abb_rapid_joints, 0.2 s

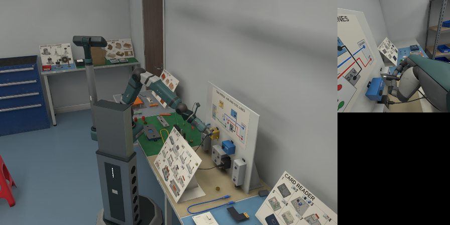R joints 99 19 104 0 68, -7 -658 1176, 47 -64 -62, -84 -54 -7, 2, tips 13 34 106, 19 57 107, 6 46 63. Torso joints 667. Base. Camera -1511 -1055 2063, 82 37 -44, 41 -91 0
MoveAbsJ [99.0,18.6,103.9,-0.1,68.4], vmax, fine, tool0;
g_MoveTo 2.2;
Set_thumb [12.9,34.1,106.4];
Set_index [18.7,56.8,107.4];
Set_middle [6.4,45.8,62.6];
Set_torso [666.9];
Set_base [0.0,0.0,0.0];

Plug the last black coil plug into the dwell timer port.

MoveAbsJ [100.1,26.5,95.7,5.5,68.6], vmax, fine, tool0;
g_MoveTo 0.0;
Set_thumb [15.9,48.1,98.4];
Set_index [21.7,40.8,96.5];
Set_middle [6.4,44.8,62.6];
